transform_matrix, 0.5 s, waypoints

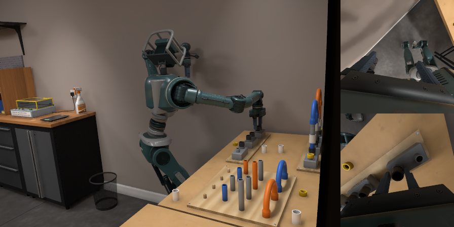R 573 -201 74, 0 -1 -100, 96 29 0, 39. L 302 269 412, 0 -1 -100, -27 -96 1, 110. Base. Camera -539 -1703 585, 32 92 -21, 94 -34 -8
right matrix: -0.291 0.957 -0.001 0.573 0.957 0.291 -0.007 -0.201 -0.006 -0.003 -1.000 0.074; gripper: 0.039
left matrix: 0.962 -0.272 -0.001 0.302 -0.272 -0.962 -0.007 0.269 0.001 0.007 -1.000 0.412; gripper: 0.110
base: 0.000 0.000 0.000

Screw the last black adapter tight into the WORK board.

right matrix: -0.979 0.205 0.001 0.573 0.205 0.979 -0.009 -0.201 -0.002 -0.009 -1.000 0.074
